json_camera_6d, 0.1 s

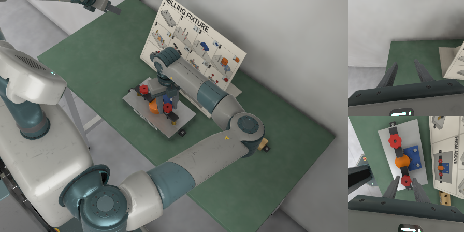R -24 -31 1423, -1 55 84, 92 -33 23, 46. L -261 -452 1621, 35 -3 94, 82 49 -30, 60. Camera 2124, 2 -54 -84
{"right": {"position": [-0.024, -0.031, 1.423], "rotation": [-0.397, -0.772, 0.496, 0.918, -0.326, 0.227], "gripper": 0.046}, "left": {"position": [-0.261, -0.452, 1.621], "rotation": [0.448, -0.873, -0.192, 0.822, 0.487, -0.296], "gripper": 0.060}}

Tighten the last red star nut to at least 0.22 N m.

{"right": {"position": [-0.024, -0.031, 1.423], "rotation": [-0.852, -0.445, 0.277, 0.524, -0.711, 0.469], "gripper": 0.046}, "left": {"position": [-0.261, -0.452, 1.621], "rotation": [0.448, -0.873, -0.192, 0.822, 0.487, -0.296], "gripper": 0.060}}
